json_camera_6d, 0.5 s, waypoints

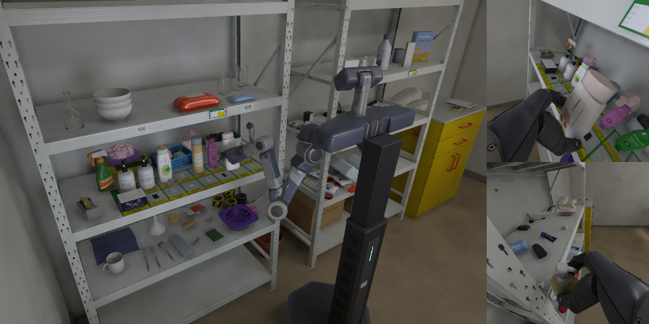R 626 -157 2065, -36 38 85, 86 -22 46, 37, tips 15 20 124, 24 72 125, 6 72 126, -10 42 56, -22 42 51. L -60 -34 1626, -18 15 97, 94 -25 22, 64, tips 14 -8 124, 23 -86 125, 6 -86 125, -10 -43 56, -22 -42 51. Base. Camera 942, 0 -88 -47
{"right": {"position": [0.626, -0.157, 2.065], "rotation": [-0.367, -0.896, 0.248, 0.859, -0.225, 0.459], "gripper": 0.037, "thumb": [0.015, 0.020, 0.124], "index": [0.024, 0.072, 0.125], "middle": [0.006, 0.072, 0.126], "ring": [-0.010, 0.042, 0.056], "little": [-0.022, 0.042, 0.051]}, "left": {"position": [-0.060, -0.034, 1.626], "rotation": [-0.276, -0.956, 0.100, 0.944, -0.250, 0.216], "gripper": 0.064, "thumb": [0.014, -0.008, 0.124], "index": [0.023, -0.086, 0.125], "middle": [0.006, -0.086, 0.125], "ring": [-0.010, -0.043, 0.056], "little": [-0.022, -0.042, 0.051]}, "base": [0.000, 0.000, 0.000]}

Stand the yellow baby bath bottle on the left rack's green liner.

{"right": {"position": [0.631, -0.157, 2.069], "rotation": [-0.365, -0.897, 0.250, 0.859, -0.220, 0.462], "gripper": 0.022, "thumb": [0.017, 0.047, 0.117], "index": [0.023, 0.058, 0.122], "middle": [0.005, 0.059, 0.121], "ring": [-0.010, 0.042, 0.057], "little": [-0.021, 0.042, 0.051]}, "left": {"position": [-0.055, -0.038, 1.628], "rotation": [-0.273, -0.957, 0.102, 0.944, -0.246, 0.218], "gripper": 0.049, "thumb": [0.019, -0.050, 0.114], "index": [0.021, -0.065, 0.123], "middle": [0.005, -0.065, 0.121], "ring": [-0.010, -0.043, 0.056], "little": [-0.021, -0.041, 0.052]}, "base": [-0.013, 0.035, 0.000]}
